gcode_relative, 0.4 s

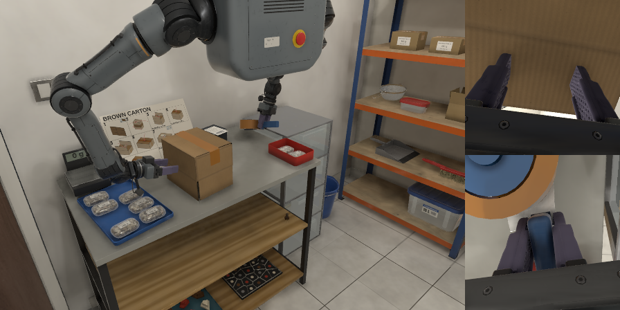R 505 -393 92, 5 28 -96, 6 -96 -28, 26. L 314 218 126, 13 -96 -24, 99 14 0, 70. Base. Camera -770 594 714, 76 -47 -44, -54 -84 -3

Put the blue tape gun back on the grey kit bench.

T1 G91 G1 X48.0 Y6.9 Z-43.3 A-10.4 B-11.4 C5.2 S0.0
